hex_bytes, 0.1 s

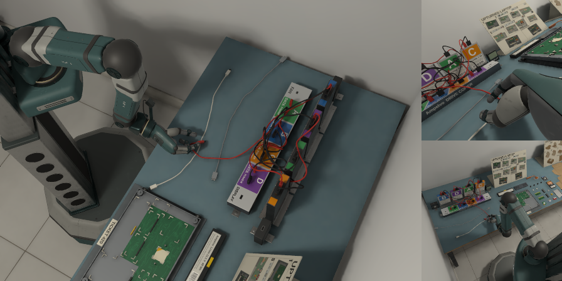R -154 1390 698, 88 41 26, 26 4 -96, 10, tips 15 29 124, 15 64 126, 6 44 75. Base. Camera 1431, -7 89 45, 100 7 0

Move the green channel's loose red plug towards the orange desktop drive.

7B18017C17E67F380DDF47FF7F3800800800800800800800800800800
